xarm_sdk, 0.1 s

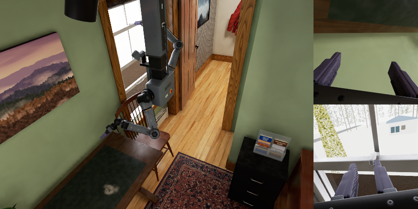R 470 -383 1737, 96 26 -5, 26 -97 1, 33. L 325 588 951, 51 63 -59, -34 78 53, 94. Base. Camera -871 1453 2287, 43 -68 -60, -87 -49 -8
right.set_servo_cartesian([469.8, -383.1, 1737.3, 172.1, -87.1, 22.8])
right.set_gripper_position(296)
left.set_servo_cartesian([324.7, 587.8, 950.7, 138.1, 37.6, 174.9])
left.set_gripper_position(850)
base.move(0.0, 0.0, 0.0)

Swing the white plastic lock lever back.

right.set_servo_cartesian([479.8, -382.7, 1737.3, 174.0, -87.3, 20.9])
base.move(0.1, 0.0, 0.0)
